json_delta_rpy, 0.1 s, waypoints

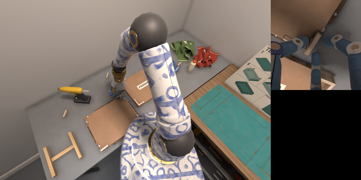R 395 213 39, -14 11 -98, 86 51 -6, 28, tips 0 -22 146, 19 11 146, -19 11 146. Base. Head -6 60. Camera 7 145 765, 49 -5 -87, -10 -100 0

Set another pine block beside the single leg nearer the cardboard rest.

{"arm": {"position": {"x": 14.6, "y": -9.8, "z": 47.8}, "rotation": {"roll": -0.4, "pitch": 0.4, "yaw": -5.5}, "grip": 0.19, "index": {"index_x": 0.3, "index_y": 0.0, "index_z": 0.0}, "middle": {"middle_x": 0.1, "middle_y": -0.5, "middle_z": 0.1}}, "base": {"forward": 0.0, "left": 0.1, "turn_left": 0.0}, "head": {"pan": -0.4, "tilt": -0.4}}
